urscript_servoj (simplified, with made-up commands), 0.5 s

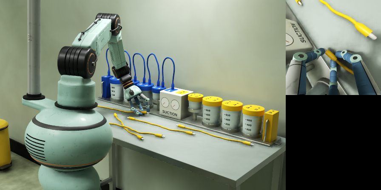R joints -27 63 78 -43 53 -43, 538 142 19, 11 -53 -84, -19 82 -54, 25, tips 0 -34 146, 13 7 147, -12 7 147. Torso joints 315. Base. Camera -983 -1177 676, 73 63 -27, 66 -75 0
servoj([-0.4775, 1.0996, 1.3668, -0.7562, 0.9297, -0.7537])
rq_move(209)
set_thumb([0.000, -0.034, 0.146])
set_index([0.013, 0.007, 0.147])
set_middle([-0.012, 0.007, 0.147])
set_torso([0.315])
set_base([0.000, 0.000, 0.0000])

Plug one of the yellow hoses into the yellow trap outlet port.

servoj([-0.5564, 1.2215, 1.2329, -0.9040, 1.1704, -0.6279])
rq_move(211)
set_index([0.012, 0.007, 0.147])
set_middle([-0.011, 0.006, 0.147])
